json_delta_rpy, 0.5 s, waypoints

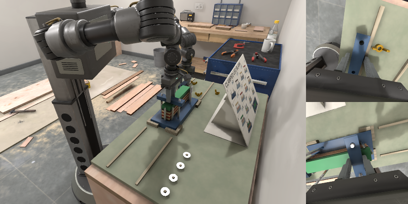R 476 -113 155, 0 0 -100, -42 -91 0, 34. L 556 291 40, 0 0 -100, 91 -41 0, 44. Base. Camera 498 -843 600, -12 83 -54, 99 13 -2

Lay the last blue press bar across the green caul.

{"right": {"position": {"x": 0.0, "y": 0.0, "z": -4.5}, "grip": 0.00}, "left": {"position": {"x": -0.3, "y": 0.0, "z": 0.0}, "rotation": {"roll": 0.0, "pitch": -0.1, "yaw": 0.0}, "grip": 0.03}}
